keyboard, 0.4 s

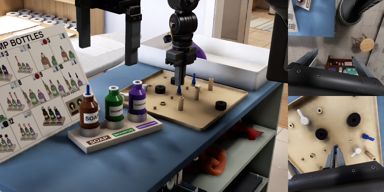R 139 598 1485, 0 100 0, 70 0 72, 7. L -57 245 751, 0 100 0, 71 0 -71, 110. Base. Camera 650, 1 40 91, 100 -3 0

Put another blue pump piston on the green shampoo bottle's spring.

R> a19 r49 s25 x3
